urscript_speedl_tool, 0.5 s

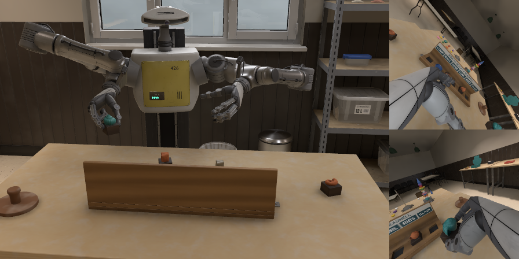R -290 439 1199, 43 65 -63, -83 0 -56, 25, tips 14 21 134, 16 75 135, 7 49 68, -11 47 60. L 47 387 1251, -95 21 -25, -30 -29 91, 104, tips 9 10 133, 25 -112 135, 6 -113 135, -11 -113 131. Base. Camera 601, 0 36 93, 100 1 0

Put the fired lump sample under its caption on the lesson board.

speedl(in_tool([0.000, 0.001, 0.000, 0.00, 0.00, 0.00]), a=5) # right
rq_move(230) # right
set_thumb([0.000, 0.000, 0.000]) # right
set_index([0.000, 0.000, 0.000]) # right
set_middle([0.000, 0.000, 0.000]) # right
set_ring([0.000, 0.000, 0.000]) # right
speedl(in_tool([-0.027, -0.023, 0.121, -0.07, -0.44, 0.28]), a=5) # left
rq_move(0) # left
set_thumb([0.000, 0.000, 0.000]) # left
set_index([0.000, 0.000, 0.000]) # left
set_middle([0.000, 0.000, 0.000]) # left
set_ring([0.000, 0.000, 0.000]) # left
set_base([0.000, 0.000, 0.000])
